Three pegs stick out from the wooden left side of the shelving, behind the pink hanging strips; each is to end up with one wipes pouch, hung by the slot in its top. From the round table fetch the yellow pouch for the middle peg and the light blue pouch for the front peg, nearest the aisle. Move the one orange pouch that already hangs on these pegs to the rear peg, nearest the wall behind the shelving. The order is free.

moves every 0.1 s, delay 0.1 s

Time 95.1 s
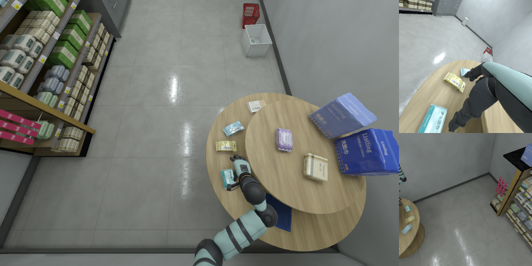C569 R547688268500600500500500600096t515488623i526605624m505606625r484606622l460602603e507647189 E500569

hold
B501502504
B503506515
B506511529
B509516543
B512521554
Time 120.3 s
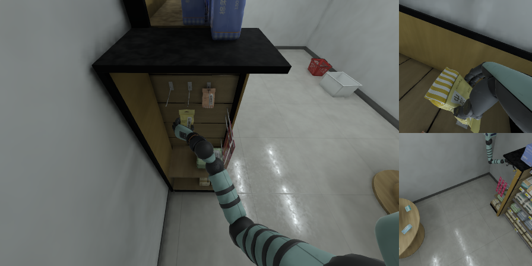C552 R480636366508533594400502508055t515510625i524582626m505579626r487576622l466574609e539649251 E410552

R500492509
R501494511
R501494510
R500497505
R500499501
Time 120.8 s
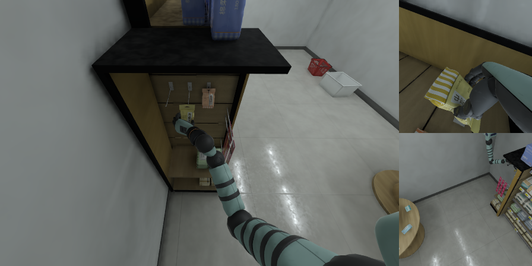C552 R480632371508533594400502508055t515510625i524582626m505579626r487576622l466574609e537647257 E410552

hold
hold
hold
R499502502
R499503505
R499503505
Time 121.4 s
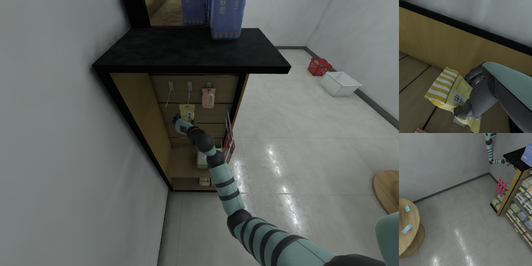C552 R480632372508533594400502508055t515510625i524582626m505579626r487576622l466574609e537647258 E410552

R500504504
R500504505
R500503506
R500503506
R500504506
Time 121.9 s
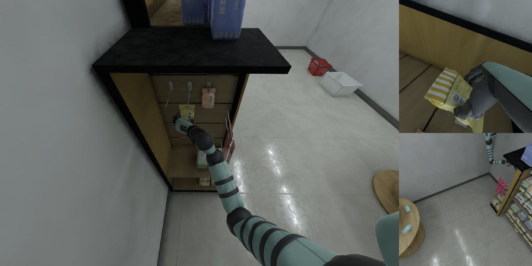C552 R480634374508533594400502508055t515510625i524582626m505579626r487576622l466574609e537647259 E410552

R500504506
R500503506
hold
hold
R500500500
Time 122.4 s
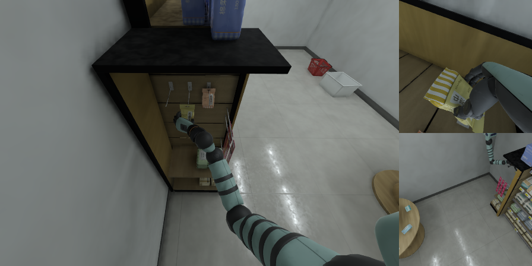C552 R480635377508533594400502508055t515510625i524582626m505579626r487576622l466574609e536646260 E410552

hold
hold
R500502504502500500500
R500505507504500500500
R500506509507500500500
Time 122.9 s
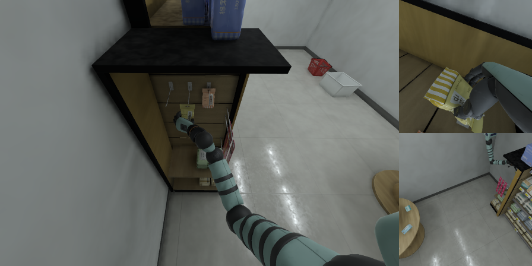C552 R480636378508531595400501508055t515510625i524582626m505579626r487576622l466574609e537646260 E410552

R500505509509500500500
R500505509510500500500
R500505510511500500500
R500504511511500500500
R500504512511500500500
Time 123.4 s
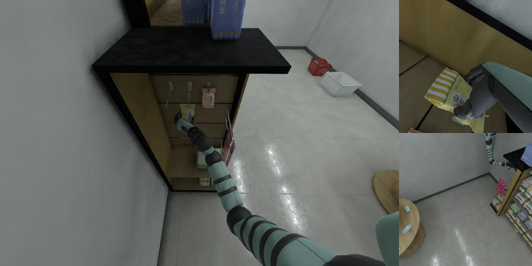C552 R480638383509515598400500509055t515510625i524582626m505579626r487576622l466574609e537647259 E410552

R500504513511500499500
R500504513511500499500
R500502514509500500500
R500502515506500500500
R500501517503500500500
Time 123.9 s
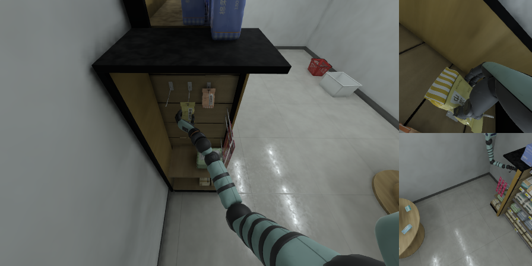C552 R480640390509495600400499509055t515510625i524582626m505579626r487576622l466574609e536645262 E410552

R500500517502500500500
R500500517502500500500
R500501516502499500500
R500500510
R501500503500500500500
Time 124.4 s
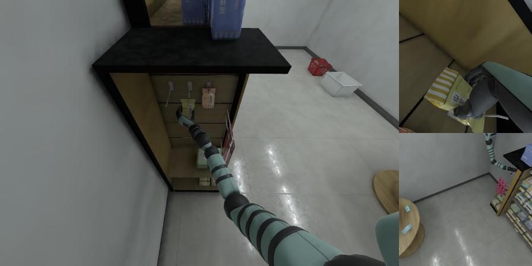C552 R480640400508490599400498508055t515510625i524582626m505579626r487576622l466574609e535641270 E410552

hold
R500500500
hold
Rt500504500i500499500m500499500r500499500l500501500
Rt500496501i501506501m500508501r499508501l498508500
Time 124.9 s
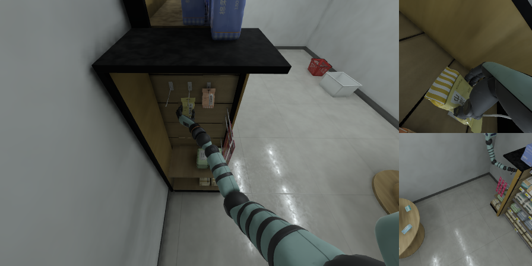C552 R481640400508490599400498508055t515510625i524582626m505579626r487576622l466574609e535641271 E410552

Rt500486500i501515500m500518500r498517501l496518498
Rt500483499i502517500m500521500r498521501l496520496
Rt500485498i501514499m500517499r498519499
Rt500493499m500508499
R500501494m500502499
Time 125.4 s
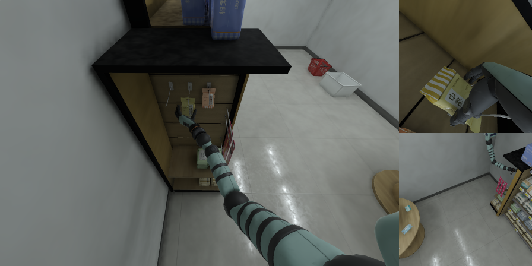C552 R481640400508490599400498508096t515491624i526602626m505602626r485600623l462596606e535641271 E410552

R500502480l500501500
R500503468i500499500
R502503462
R510501465500500500500t500499500i500501500m500501500r500501500l500502499
R526501473498498500500
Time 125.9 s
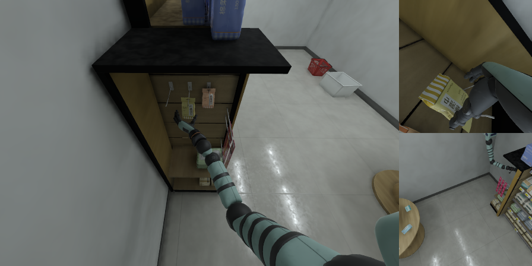C552 R481641386508490599400498508096t515491624i526601626m505602625r484603622l461597606e539648256 E410552

R540500483497497500500t500498499i500502499m500502500r500502500l499504498
R548500490496497499500m500502500
R550500493496497499500i500502499m500502500r500502500
R552499495496497500500t500499500m500502500r500502500l500501499
R544500496496498500500i500502500
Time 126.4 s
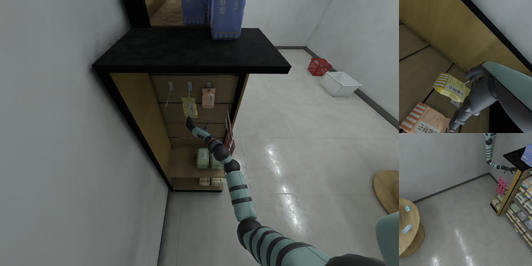C552 R502641378503496600400500503096t515489623i526604625m505605625r484605622l460601604e547650249 E410552

R523500498
Rl500499501
R499500501500500500500
hold
Rl500501499
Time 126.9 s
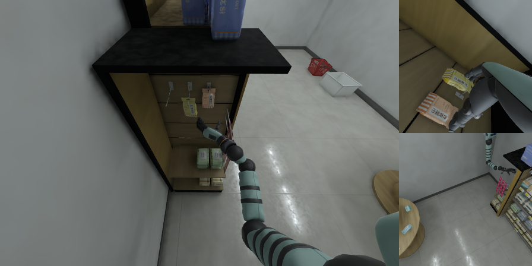C552 R513641377501500600400500501096t515488623i526606624m505606625r484606622l460601604e550650248 E410552

hold
R500500510
R499499529499500500500l500499501
R499498545498500500500
R500499550
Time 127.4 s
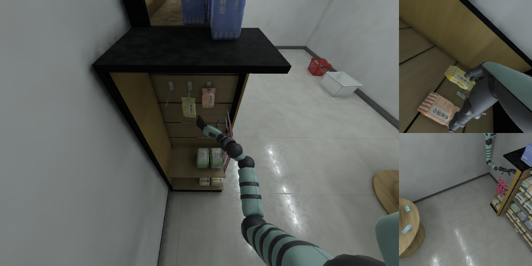C552 R513641386501501600400500501096t515488623i526606624m505606625r484606622l460602603e550647260 E410552

R500500548l500501500
R500500547
R500500546
R501500543
R501500537
